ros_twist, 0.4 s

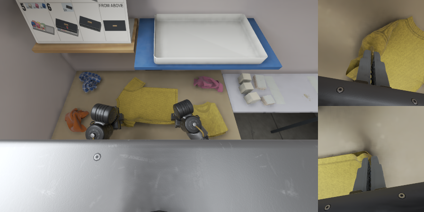R 351 -111 805, 3 0 -100, -100 1 -3, 3. L 335 221 864, 17 0 -98, 97 20 17, 4. Base. Head 0 64. Camera 112 0 1520, 44 0 -90, 0 -100 0

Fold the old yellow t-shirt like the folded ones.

right_twist: {linear: {x: 0.034, y: -0.002, z: 0.020}, angular: {x: 0.00, y: -0.05, z: -0.02}}
right_gripper: {position: 0.000}
left_twist: {linear: {x: 0.102, y: -0.003, z: 0.030}, angular: {x: 0.09, y: -0.18, z: -0.33}}
left_gripper: {position: 0.000}
cmd_vel: {linear: {x: 0.000, y: 0.000}, angular: {z: 0.000}}
head: {pan: 0.00, tilt: 0.00}
